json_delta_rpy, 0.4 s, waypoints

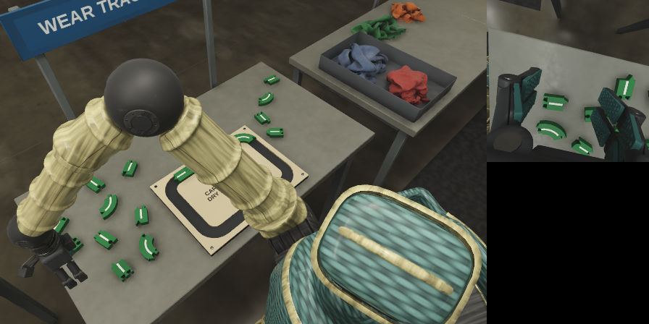R 660 -346 167, 0 0 -100, 37 -93 0, 80. Base. Camera 311 146 1090, -18 -60 -78, -96 29 0

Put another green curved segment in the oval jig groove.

{"arm": {"position": {"x": -0.4, "y": -0.7, "z": 0.2}, "rotation": {"roll": 0.0, "pitch": 0.0, "yaw": -0.5}}, "base": {"forward": -0.7, "left": 0.0, "turn_left": -12.8}}
